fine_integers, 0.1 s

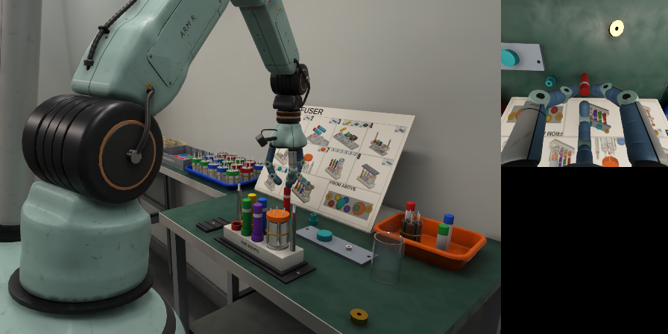R 473 162 97, 0 0 -100, 51 86 1, 23, tips 0 -20 147, 17 10 147, -17 10 147. Base. Camera -169 -441 360, 63 73 -25, 76 -65 0
47297,16200,9697,8218,30289,90,2325,0,-1958,14656,1703,1004,14673,-1692,974,14657,0,0,0

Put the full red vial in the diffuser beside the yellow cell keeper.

47371,16198,9474,8212,30287,119,2314,0,-1967,14655,1627,1000,14685,-1660,964,14645,-4,5,0
